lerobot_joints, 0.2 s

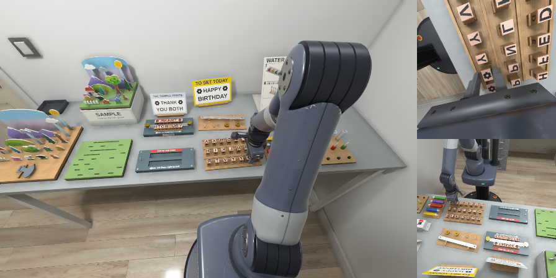R joints 11 34 109 0 38 78, 412 -67 33, 0 0 -100, 100 3 0, 30. Torso joints 486. Base. Camera 16 148 685, 62 -5 -78, -7 -100 0
{"j1.pos": 10.9, "j2.pos": 33.6, "j3.pos": 108.8, "j4.pos": -0.1, "j5.pos": 37.7, "j6.pos": 77.7, "grip.pos": 27, "t1.pos": 486.2, "forward.pos": 0.0, "left.pos": 0.0, "turn_left.pos": 0.0}

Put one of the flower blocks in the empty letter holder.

{"j1.pos": 11.1, "j2.pos": 33.8, "j3.pos": 108.6, "j4.pos": 0.7, "j5.pos": 37.8, "j6.pos": 76.8, "grip.pos": 0, "t1.pos": 486.2, "forward.pos": 0.0, "left.pos": 0.0, "turn_left.pos": 0.0}
